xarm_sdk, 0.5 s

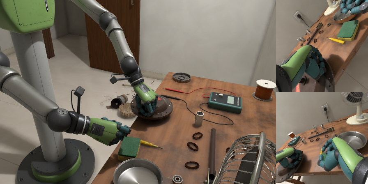R 731 -153 821, 8 86 -51, 100 -7 3, 5, tips 18 33 107, 18 61 108, 6 44 74, -10 40 66, -22 39 59. L 720 16 762, 9 -1 -100, -96 25 -9, 0, tips 18 -35 106, 20 -55 108, 7 -43 71, -10 -40 63, -22 -39 57. Camera 1103 -648 1318, -47 73 -50, 84 54 1
right.set_servo_cartesian([731.3, -152.8, 820.6, 176.7, -59.6, 88.7])
right.set_gripper_position(42)
right.move_thumb(17.6, 32.7, 106.8)
right.move_index(17.9, 61.0, 107.9)
right.move_middle(6.4, 43.6, 74.0)
right.move_ring(-10.2, 40.5, 65.5)
right.move_little(-21.8, 39.1, 59.3)
left.set_servo_cartesian([720.3, 16.3, 762.5, -174.8, 0.5, -104.3])
left.set_gripper_position(0)
left.move_thumb(17.7, -35.1, 105.7)
left.move_index(19.6, -55.2, 108.1)
left.move_middle(6.5, -43.3, 71.2)
left.move_ring(-9.8, -40.3, 63.1)
left.move_little(-21.9, -39.2, 57.2)

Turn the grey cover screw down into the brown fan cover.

right.set_servo_cartesian([731.5, -152.3, 820.8, 176.7, -59.6, 88.8])
right.set_gripper_position(43)
right.move_thumb(17.7, 31.8, 106.8)
right.move_index(18.0, 61.4, 107.8)
right.move_middle(6.3, 43.6, 73.7)
right.move_ring(-10.2, 40.5, 65.7)
right.move_little(-21.6, 39.0, 59.2)
left.set_servo_cartesian([718.6, 17.9, 762.2, -174.6, 0.2, -66.0])
left.move_thumb(17.5, -37.0, 106.6)
left.move_index(19.1, -52.2, 107.9)
left.move_middle(6.5, -43.3, 74.4)
left.move_ring(-9.8, -40.4, 66.2)
left.move_little(-21.5, -39.1, 59.4)
